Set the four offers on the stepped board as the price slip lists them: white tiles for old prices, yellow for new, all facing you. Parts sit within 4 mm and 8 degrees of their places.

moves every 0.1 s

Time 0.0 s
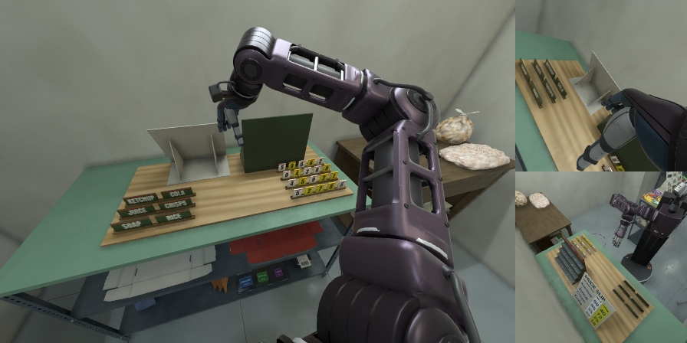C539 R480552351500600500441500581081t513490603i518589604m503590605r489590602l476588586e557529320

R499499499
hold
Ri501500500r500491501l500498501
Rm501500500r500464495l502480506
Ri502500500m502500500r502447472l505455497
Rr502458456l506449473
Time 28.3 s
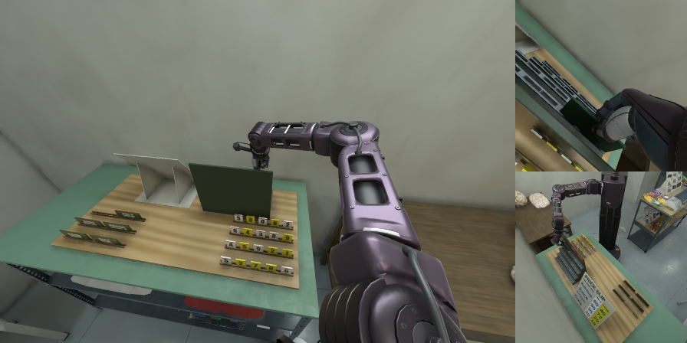C539 R496610381494596471509529595000t513534604i520547605m506546605r491536547l482535543e548547328

R500501501500500498500
R500502503500501496500
R499502502
R499502500
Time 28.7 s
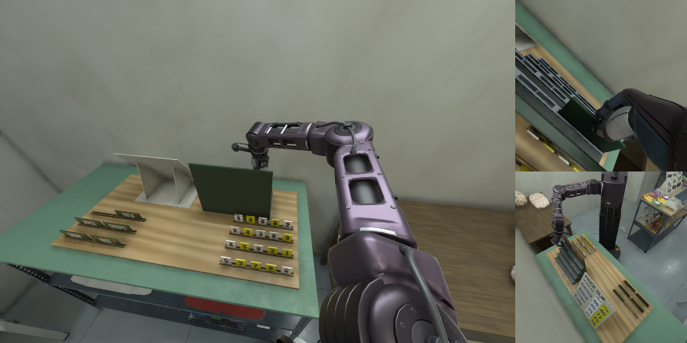C539 R496611382497596471511529595000t513534604i520547605m506546605r491536547l482535543e546547328

R500502499
R501503499
R500504499
R499504499
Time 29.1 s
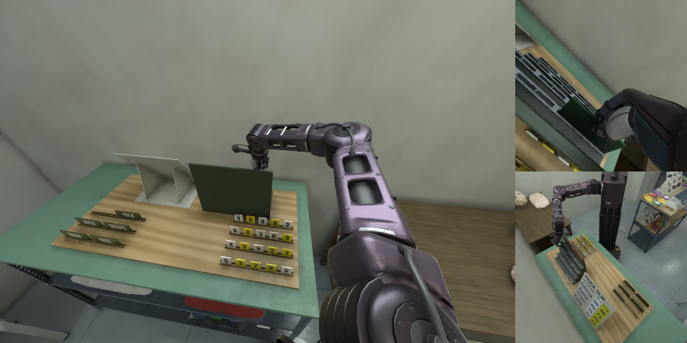C539 R497613382497596471511529595000t513534604i520547605m506546605r491536547l482535543e546548329

R499503496t501508498i499495498
R499502494
R499503492
R499504493
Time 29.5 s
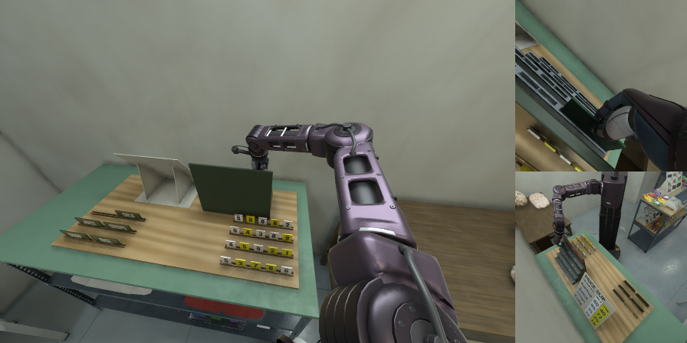C539 R496613381497596471511529595000t513533605i519546605m506545604r491536547l482535543e546548329

R499505493
R499504494t501511497
R500504495
hold
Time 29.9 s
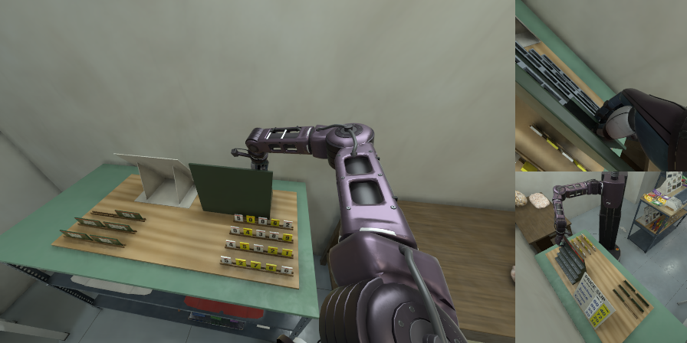C539 R496615379497596471511529595000t513532605i519545605m505545604r491536547l482535543e547548329

R500501498
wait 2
Rt500508497i500498499m499498499
Rt500503499i500499500m500499500
Rt500499500i500501500m500501500
Rt500497500i500503500m501503500
Rt500495500i500505500m500505500
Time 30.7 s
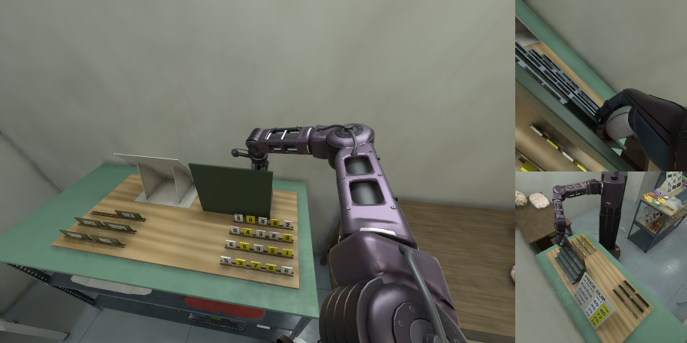C539 R496615379497596471511529595003t513530605i520547605m506546604r491536547l482535543e547548328

Rt500491499i500509500m500509500r500498502l501498502
Rt500495499i500505500m500505501r500499502l500499502
Rm500503501r500499505l500498505
R499497499l500499503
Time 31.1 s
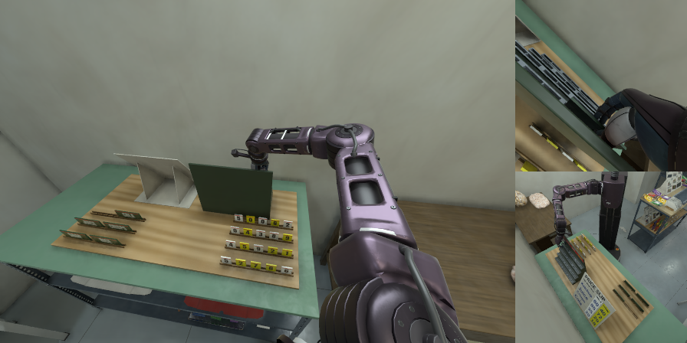C539 R496615379497596471511529595017t513524604i520554605m506553605r491535550l482534545e547548328

R499489499t500501500r500500502
R499479499501499500500r500500502l501500501
R499465501501493503500i500500501l501500501
R498456503500486505500l500500501
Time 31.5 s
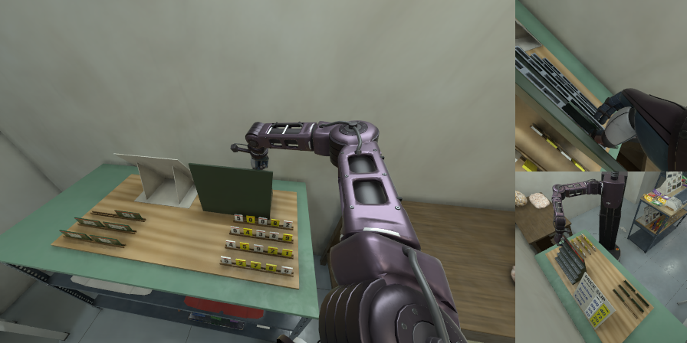C539 R496608379497596471508529595016t513525604i520554605m506553605r491535553l482533548e549546328

R498452505500477508500r500500501l500500501e511488495
R497456503500470509500r500500501l500500501e511492495
R497465496499465509500l500500501e511495495
R497475488499464508500
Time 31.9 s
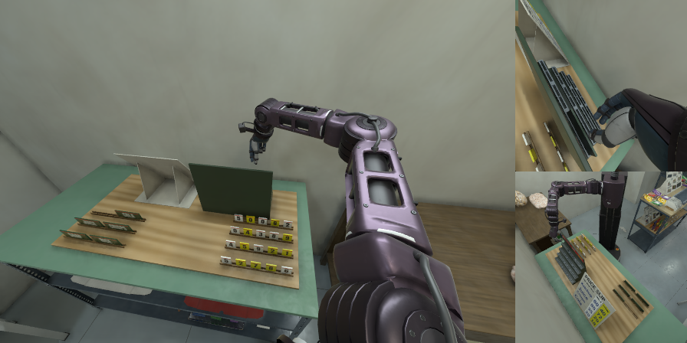C539 R495591381497595470470528591016t513525604i520554606m506553605r491535554l482533549e553543326

R498485479499464507500r500499501l501500501
R500493471499463506500
R502503464499463505500
R502510460500463504500
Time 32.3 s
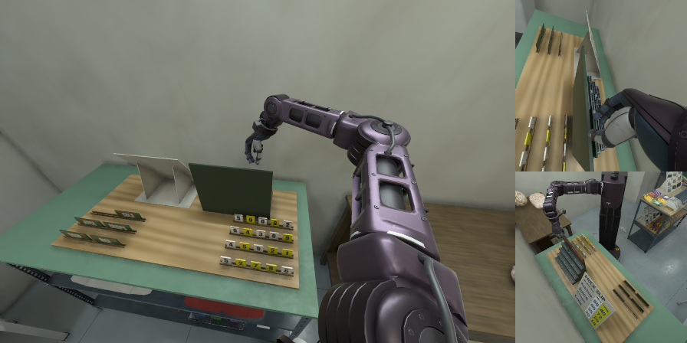C539 R495588371504595469428524565016t513525604i520554606m506553605r491534555l482533550e558545324

R503519457499463504500
R504525456499463503500t499499500i500501500m500501500
R506532457499463503500e512512495
R507538458499463502500e509511496
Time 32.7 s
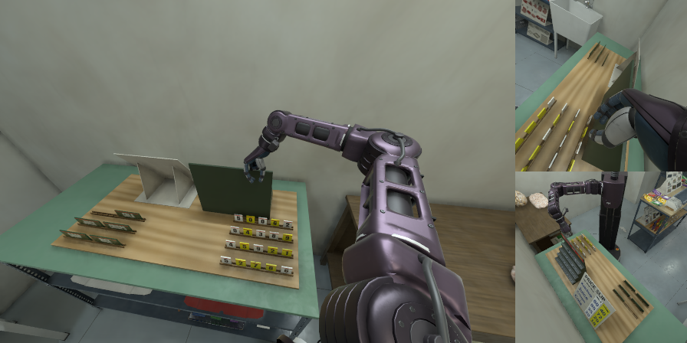C539 R497597355514595474405520522017t513525604i520554606m506554605r491534555l482533550e565550322

R508543459498463501500
R510546461499463501500
R512546463499463502500
R514545464500463502500
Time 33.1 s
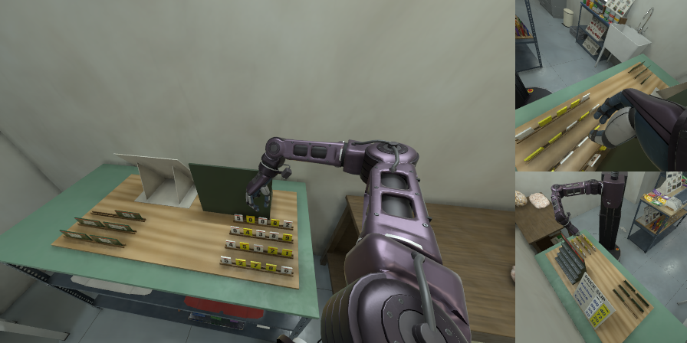C539 R501614340524596483405518473018t512524605i520555606m506554605r491534555l482533550e566556321

R517542464502463503500
R519540464503463504500
R521537464503464506500
R523533465503464507500e509506494
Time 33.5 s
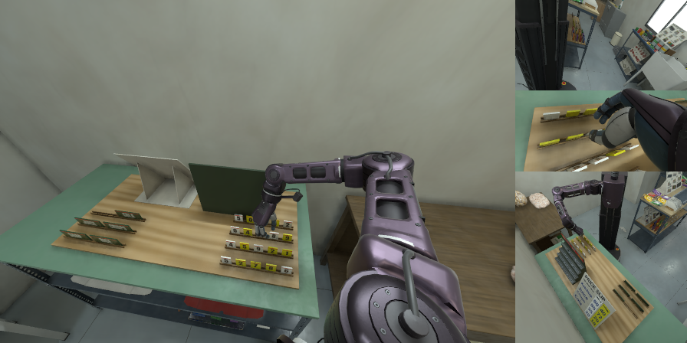C539 R509631327523597498429516432018t512524605i520555606m506554605r491534555l482533550e568561320

R526530465503464508500
R526528466502465509500
R525527469501469509500
R521525473500473508500
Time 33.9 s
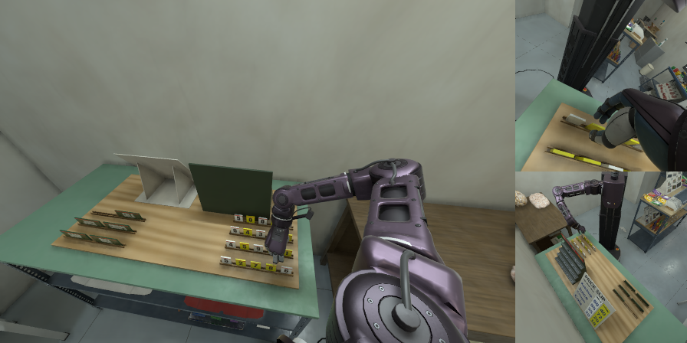C539 R518642315510599509466512407018t512524605i520555606m506554605r491534555l482533550e573563316

R516522481500480506500
R510518488500487504500
R504511494500494502500
hold
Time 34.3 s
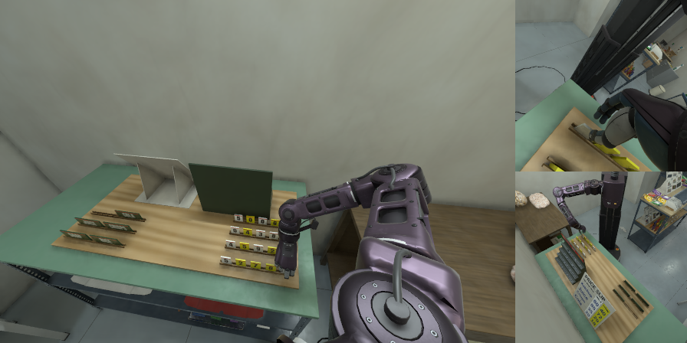C539 R523650310501599510485510402018t512524605i520555606m506554605r491534555l482533550e574565315

hold
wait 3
R499500500
R498500500
hold
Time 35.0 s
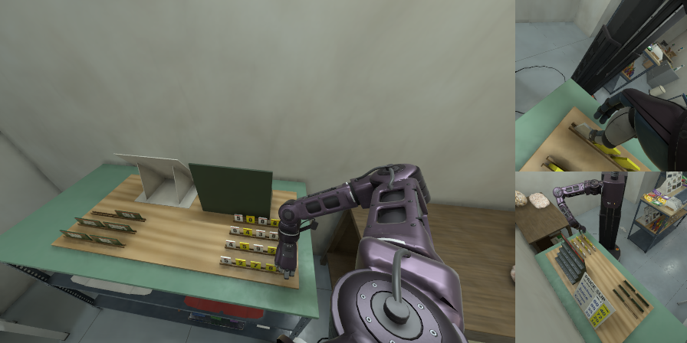C539 R523650310501599510485510402018t512524605i520555606m506554605r491534555l482533550e574565315

hold
hold
R499508500
R498516501
R498520501
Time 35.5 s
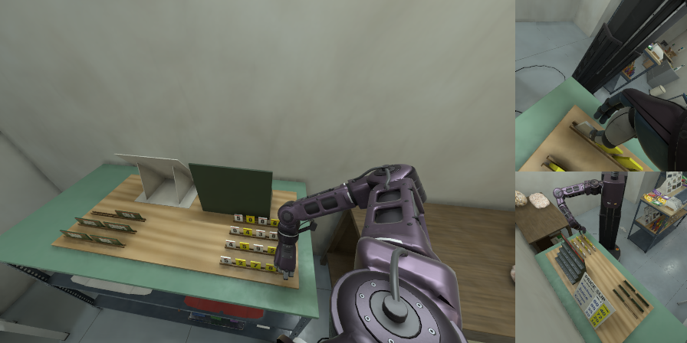C539 R522653310502599510485510402018t512524605i520555606m506554605r491534555l482533550e572566316

R498517500
R500511499
R500504499
hold
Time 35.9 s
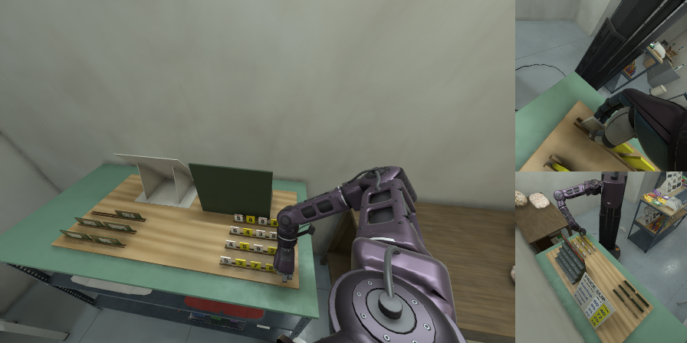C539 R522658310502599510484510402018t512524605i520555606m506554605r491534555l482533550e570569317

Rt500505500i500494500m500495500
hold
Rt500505500i500493499m500495500
Rt500505500i500493499m500495500
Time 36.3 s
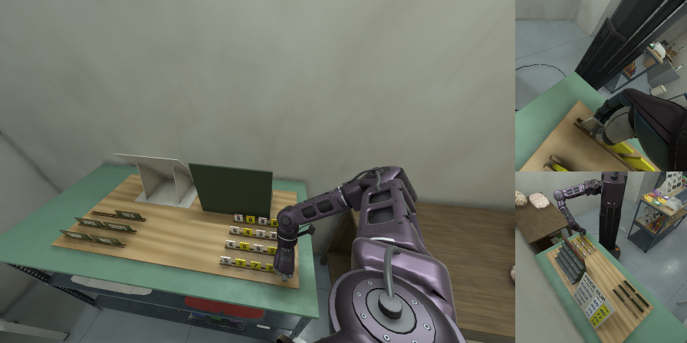C539 R522658310501599510485510402008t512529605i520549606m506550605r491534555l482533550e570569317

Rt500505500i500494500m500495500
Rt500505500i500495500m500495500
R499498499t500502499i500499499m500499499
R499493499t501507497i499497498m499498498r500500499l500500499
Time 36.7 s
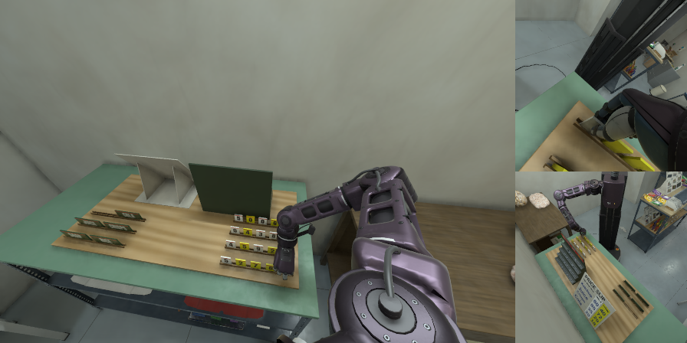C539 R522658310501599510485510402001t512531605i520544606m506545605r491534555l482533550e570568317

R499485500t501512496i498496498m499497498r500500497l500500498
R499475500t501510496
R499469499t501509497i499495498l501500498
R499471499i499494498m500496498r500500498l501500498
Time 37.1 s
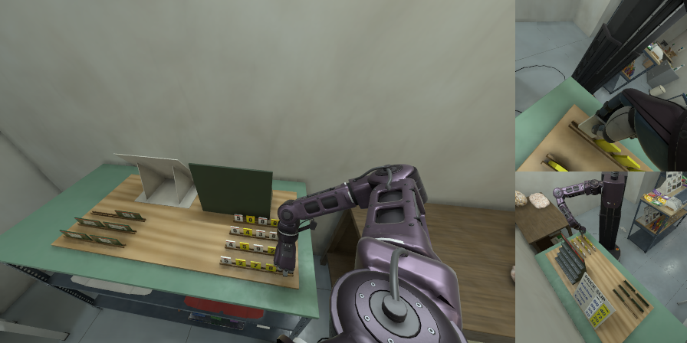C539 R522649310501599510485510402000t512533604i519545606m505546605r491534553l482533548e574565315

R500478499r500500498
R499487500
Rr500500498l500500498
hold
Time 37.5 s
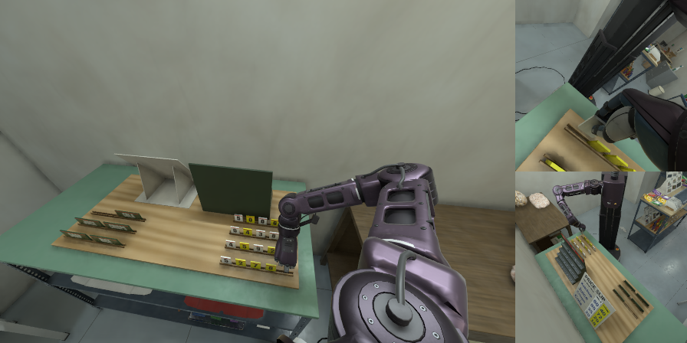C539 R522643310501599510485510402000t512533604i520545606m505546605r492534551l483533546e576563314

hold
R497493501500504499500r500501498l500501498
R494485503500508497500
R488480508501516495500
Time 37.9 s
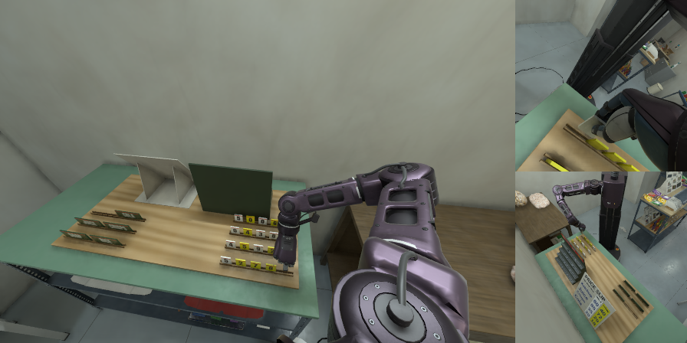C539 R521641311503599510480511403000t512533604i520545606m505546605r492534548l482534544e576563314

R483479512501522494500
R478478517501528492500r500501499l500501499e494494506
R476477520499533491500e491493508
R475476523498535491500e489493509
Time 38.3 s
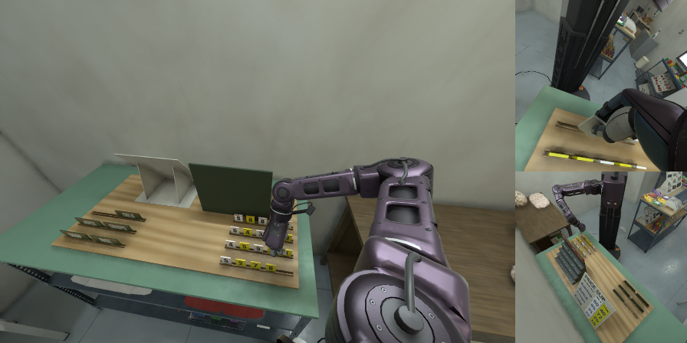C539 R514632317517598507448515416000t512533604i520545606m505546605r492535547l482535543e574561316

R476475524498535492500e490492508
R476474526497535493500
R476472528496536494500
R476470531496536495500
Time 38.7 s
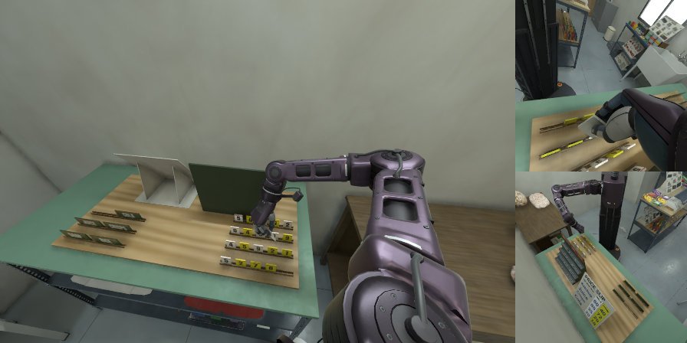C539 R505622327527596492417519448000t512533604i520545606m505546605r492535547l482535542e569558319

R477467533496536496500
R477465535496535497500
R478463536496535498500
R478462538496536499500e486485507
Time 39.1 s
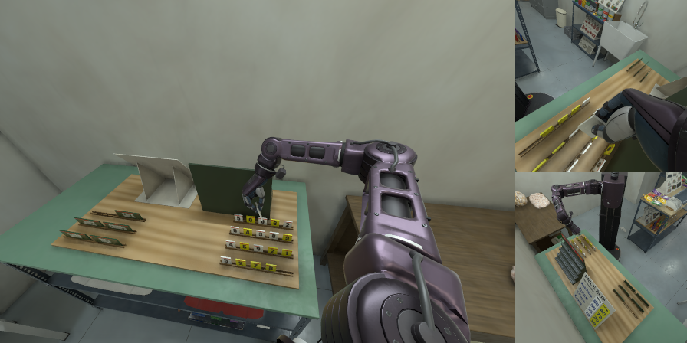C539 R496608340523594474403521491000t512533604i520545606m505546605r492535547l482535542e565555322

R478462539497536499500e485484507
R478462541497536499500
R479464541497536499500
R480466542498536499500
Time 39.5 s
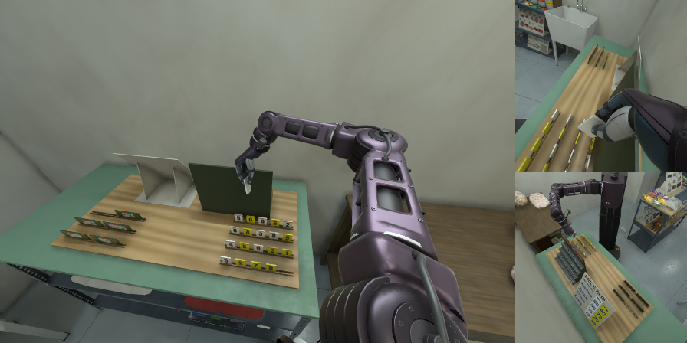C539 R488593356508592461410523537000t512533604i520545606m505546605r492535547l482535542e558548325

R480469542498536499500
R481474541498536498500
R482478540498536498500e471482506
R483485538498536497500
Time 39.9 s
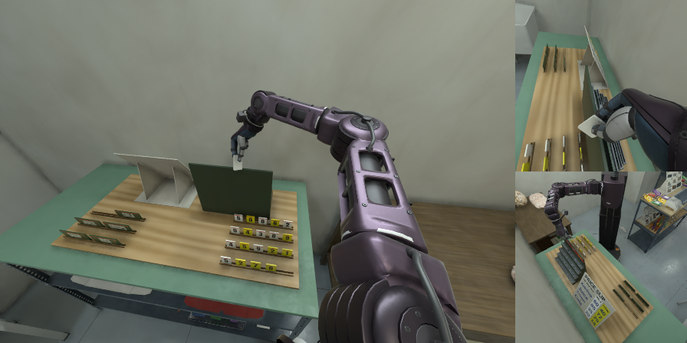C539 R480583373489590458438527574000t512533604i520545606m505546605r492535547l482535542e547542327

R484493535499536495500
R485506528500536492500
R487519521501534488500
R490537509502531483500
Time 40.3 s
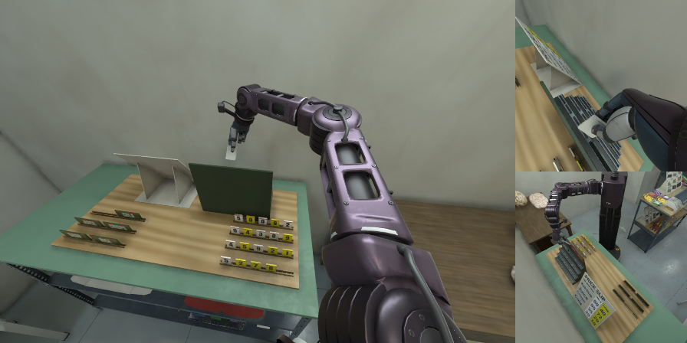C539 R474583385479591464482532593000t512533604i520545606m505546605r492535547l482535542e534539329

R494551499503526480500
R497555492503519481500e474509502
R499551489502513485500e477511502
R500539491501507490500
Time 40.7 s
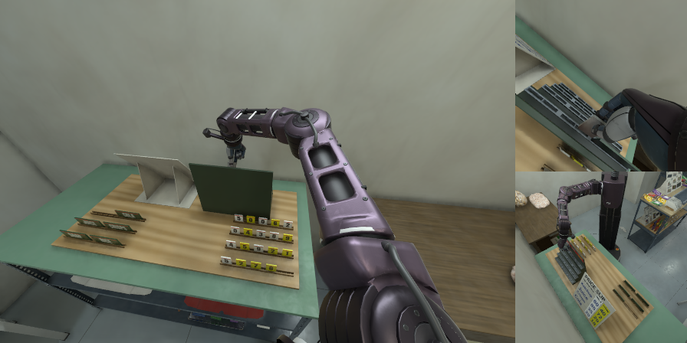C539 R473604384492595471516530594000t512533604i520545606m505546605r492535547l482535542e524542330

R500527494500503494500
R500513497
hold
R500500498
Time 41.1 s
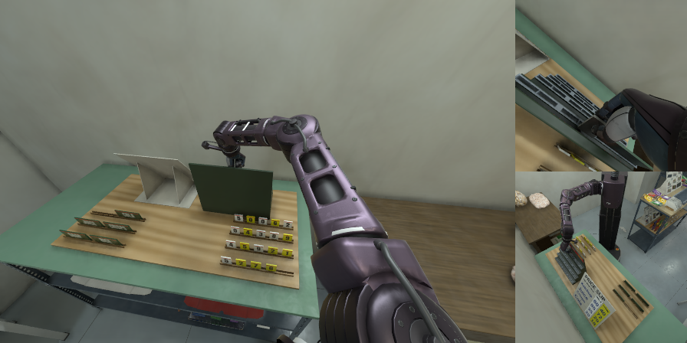C539 R473611383496596471520529593000t512533604i520545606m505546605r492535547l482535542e521545330

hold
R500499498t501508497i499494497r500501500
R500500499
R501500502
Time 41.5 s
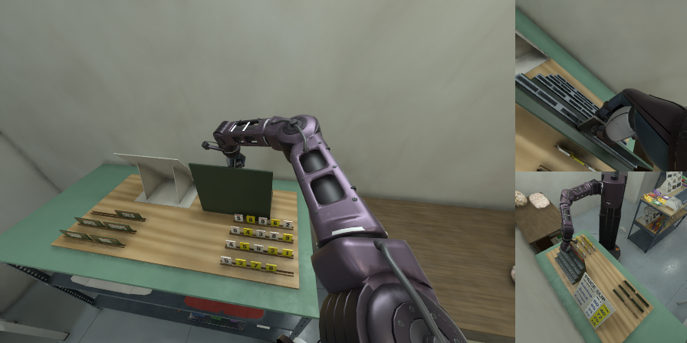C539 R473611383496596471520529593000t512532604i520544605m505546605r492536547l482535542e521545330

R501501504
R501501504500501500500
R501501503
R501501502
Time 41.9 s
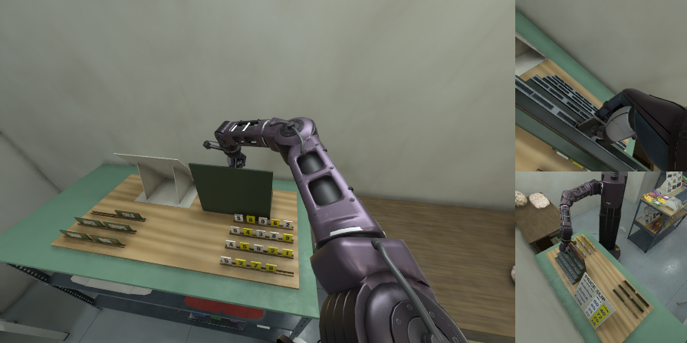C539 R474612385496596471521529593000t512532604i520544605m505546605r492536547l482535542e520546330

R500502500
R499503499
R499503499
R500503499
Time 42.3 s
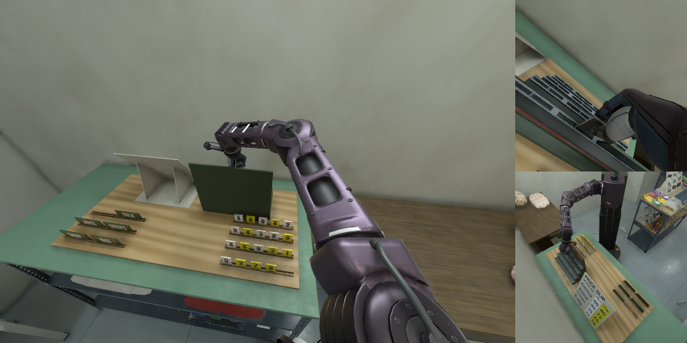C539 R473613386496596471521529593000t512532604i520544605m505546605r492536547l482535542e519547330

R500503498
R500502497
R499501495
R499500494
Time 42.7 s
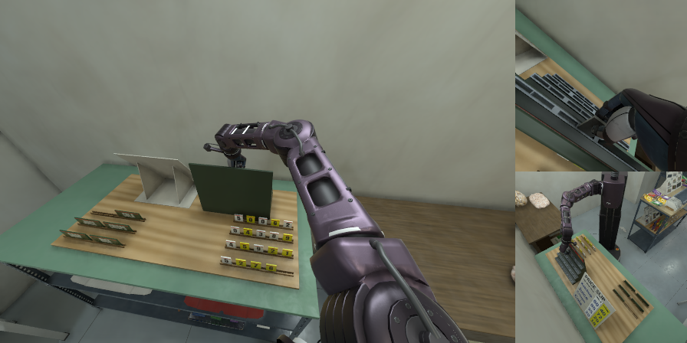C539 R473614385496596471521529593000t512532604i520544605m505546605r492536547l482535542e519548331

R499500494
R499502494
R499503494
R499504494
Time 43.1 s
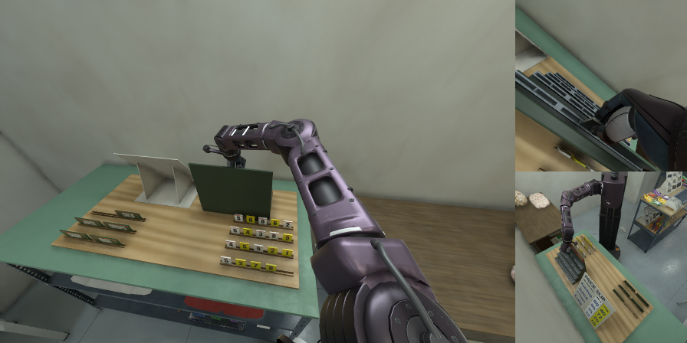C539 R473615383496596471521529593000t512532604i520544605m505545604r492536547l482535542e520547331

R499503494
hold
hold
hold
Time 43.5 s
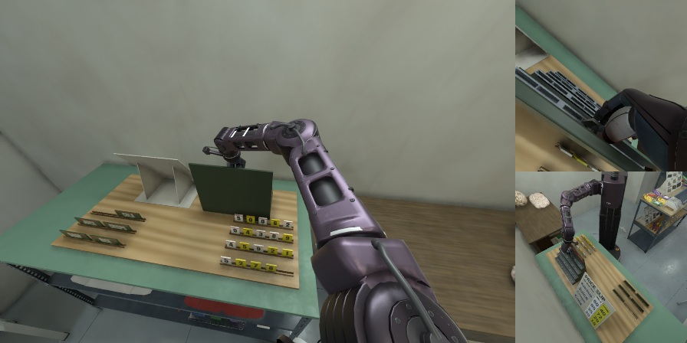C539 R473616382496596471521529593000t512531604i520544605m505545604r492536547l482535542e521547331

hold
hold
hold
R500499497
hold
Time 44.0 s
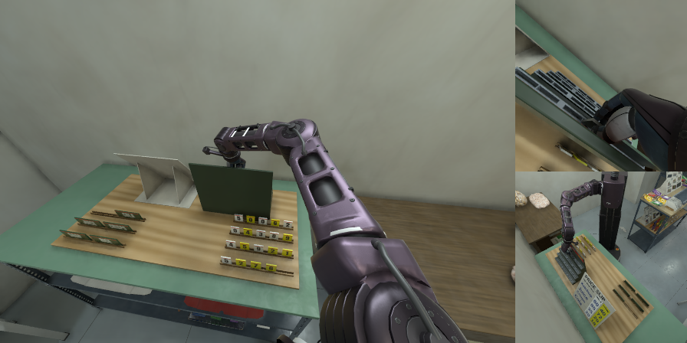C539 R473616382496596471521529593000t512531604i520544605m505545604r492536547l482535542e521547331

hold
hold
Rt501505499i499497499m500499500
Rt500501500i500499500m500499500
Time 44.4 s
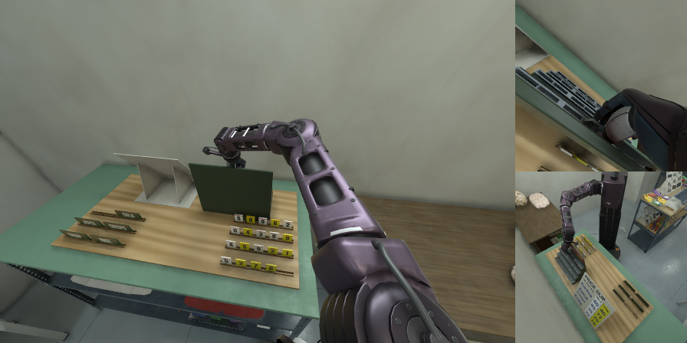C539 R473616382496596471521529593001t512531604i520544605m505545605r492536547l482535542e521547331

Rt500498500i500502500m500502500
R500499498t500496500i500504500m500504500
Rt500495499i501508500m500507500r500500501l500500501
Ri500508500m500506500l500498504
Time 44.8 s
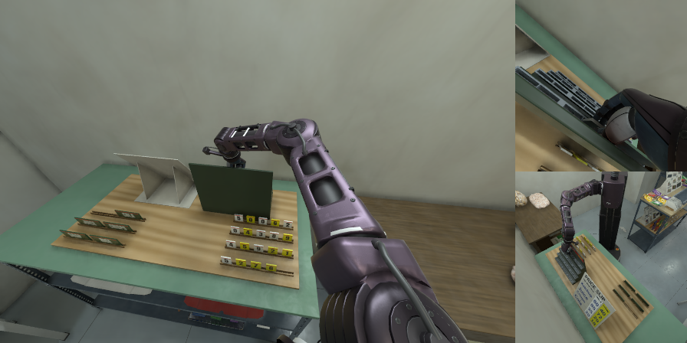C539 R473616382496596471521529593009t512527604i520548605m505549605r492536547l482535543e521547331

Rt501498500r500498505l500499503
Rm500502501r500499503l501499505
R500495498t501499501r500498504
R500486498r500498503l501499503
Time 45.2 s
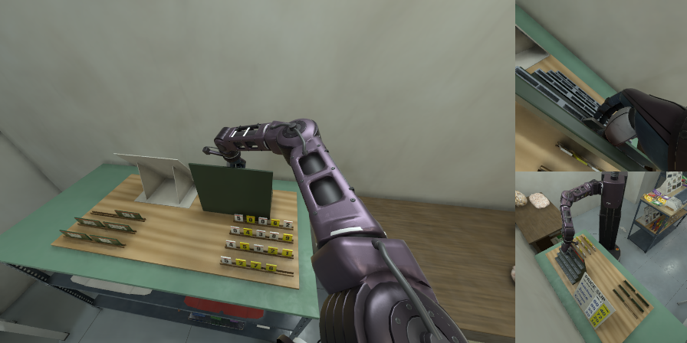C539 R473615382496596471521529593016t513525604i520554605m505554605r492534552l482533548e521547331

R501474499501499501500r500499503
R504461502501496502500l500500501e511480497
R511451503501490503500
R519443503502482504500r500501501
